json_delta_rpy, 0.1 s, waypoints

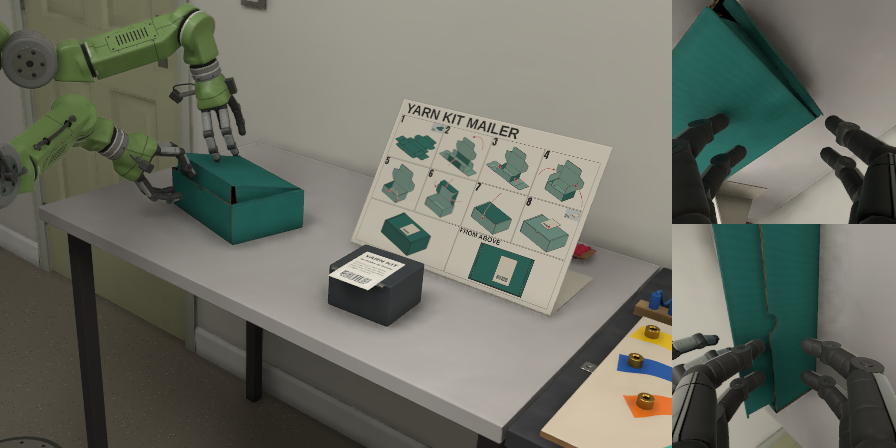R 480 14 85, 80 0 -60, -60 0 -80, 35, tips 18 -26 147, 18 25 146, -18 25 147, -18 -28 147. L 621 63 136, 31 -5 -95, 61 78 16, 94, tips 18 48 147, 18 -62 145, -18 -48 147, -18 48 147. Base. Camera -132 -1353 642, 55 74 -40, 82 -58 5

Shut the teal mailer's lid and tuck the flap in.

{"right": {"position": {"x": -6.6, "y": -1.8, "z": 1.3}, "grip": 0.20, "thumb": {"thumb_x": 0.0, "thumb_y": 5.9, "thumb_z": -1.0}, "index": {"index_x": 0.0, "index_y": -5.0, "index_z": 0.0}, "middle": {"middle_x": 0.0, "middle_y": -5.0, "middle_z": 0.0}, "ring": {"ring_x": 0.0, "ring_y": 5.3, "ring_z": -0.5}}, "left": {"position": {"x": -1.1, "y": 1.2, "z": -6.9}, "rotation": {"roll": 0.0, "pitch": -0.9, "yaw": 0.3}, "grip": 0.66, "thumb": {"thumb_x": 0.0, "thumb_y": 0.2, "thumb_z": 0.0}, "index": {"index_x": 0.0, "index_y": 11.4, "index_z": 1.0}, "middle": {"middle_x": 0.0, "middle_y": -0.4, "middle_z": 0.0}, "ring": {"ring_x": 0.0, "ring_y": 0.7, "ring_z": -0.2}}, "base": {"forward": -0.4, "left": 0.5, "turn_left": 0.0}}
